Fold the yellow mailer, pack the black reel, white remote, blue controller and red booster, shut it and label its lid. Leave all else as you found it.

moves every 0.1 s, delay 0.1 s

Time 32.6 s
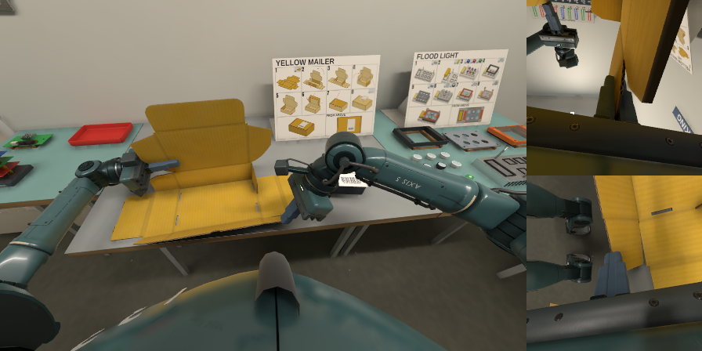C546 R508603313458590491481500598000e599566288 L438585347598492518481486597003e385587263 E503546

R482519541
R477505536
R471501529
R464500518
R460499506
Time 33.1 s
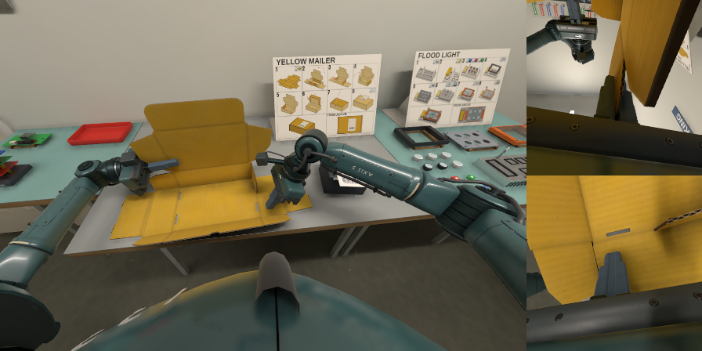C546 R497610330459591492482500598000e586568295 L438585347598491518481487597003e386587262 E503546

R462499493
R466499484
R475499479
R483500480
R491499486
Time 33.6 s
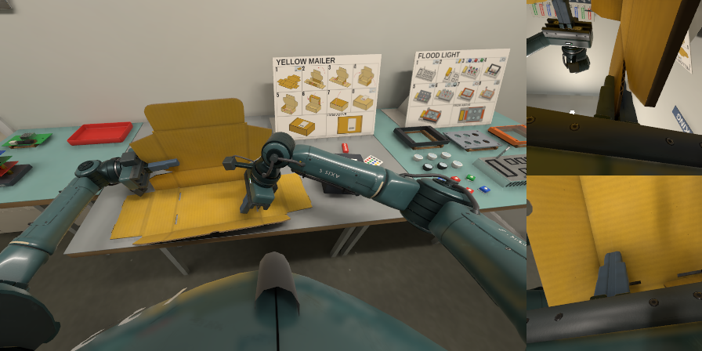C546 R480610324459591492482500598000e572569300 L438585347598491517481487597003e386587262 E503546

R496499493
R501494503
R505488512
R510478520500503501500
R514470523500506502500
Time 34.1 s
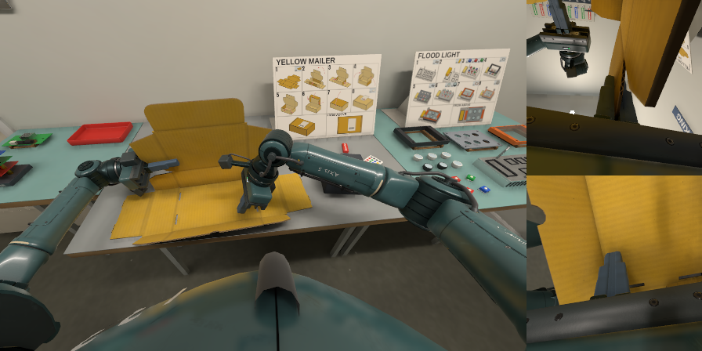C546 R480606324459591492482500598000e571568300 L438585347598491517481487597003e386587262 E503546

R519463520500511503500
R520460513499516505500
R518466507500516505500
R513476504500512504500
R506487502500506502500
